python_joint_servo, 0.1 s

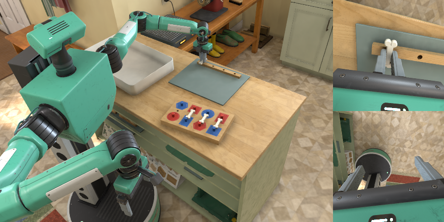R joints 125 59 -107 106 -69 99 -134, 523 -334 1133, 0 0 -100, 0 -100 0, 110. L joints 95 100 -106 83 -89 79 -123, 365 771 864, 0 -1 -100, 96 -29 0, 12. Torso joints 597. Base. Camera 850 -691 1882, -35 65 -68, 92 39 -10
right.servo_j([2.188, 1.035, -1.860, 1.854, -1.208, 1.723, -2.339])
right.gripper.move(0.110)
left.servo_j([1.654, 1.744, -1.850, 1.450, -1.557, 1.372, -2.155])
left.gripper.move(0.012)
torso.move(0.597)
base.move(0.000, 0.000, 0.000)

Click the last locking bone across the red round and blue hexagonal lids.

right.servo_j([2.188, 1.036, -1.860, 1.855, -1.209, 1.723, -2.339])
left.servo_j([1.667, 1.762, -1.772, 1.487, -1.576, 1.462, -2.134])
left.gripper.move(0.000)
